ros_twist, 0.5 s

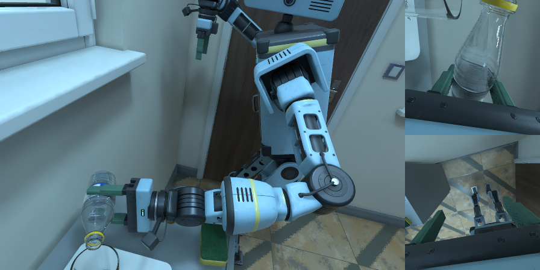R 359 73 353, 0 0 -100, 0 -100 0, 110. L 449 671 124, 97 22 -6, 11 -19 98, 60. Camera 215 960 537, 8 -85 -53, -97 -18 14

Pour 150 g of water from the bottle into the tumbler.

right_twist: {linear: {x: 0.000, y: 0.000, z: 0.000}, angular: {x: 0.00, y: 0.00, z: 0.00}}
right_gripper: {position: 0.110}
left_twist: {linear: {x: 0.000, y: 0.000, z: 0.015}, angular: {x: -0.13, y: -0.08, z: 0.00}}
left_gripper: {position: 0.050}
